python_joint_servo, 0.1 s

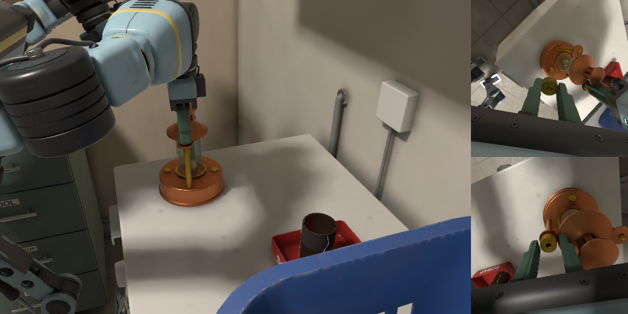R joints 128 11 -92 87 -78 91 -112, 490 6 174, 1 0 -100, -15 99 0, 31. L joints 140 48 -85 140 -85 85 146, 369 139 240, 39 -15 -91, 70 -59 40, 24. Torso joints 417. Base. Camera 553 -681 537, 5 85 -52, 100 -6 -1
right.servo_j([2.239, 0.187, -1.608, 1.515, -1.360, 1.588, -1.962])
right.gripper.move(0.031)
left.servo_j([2.451, 0.831, -1.481, 2.452, -1.482, 1.478, 2.556])
left.gripper.move(0.024)
torso.move(0.417)
base.move(0.000, 0.000, 0.000)

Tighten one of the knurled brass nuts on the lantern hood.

right.servo_j([2.219, 0.186, -1.583, 1.512, -1.378, 1.611, -2.469])
left.servo_j([2.452, 0.831, -1.481, 2.451, -1.481, 1.478, 2.555])
left.gripper.move(0.013)
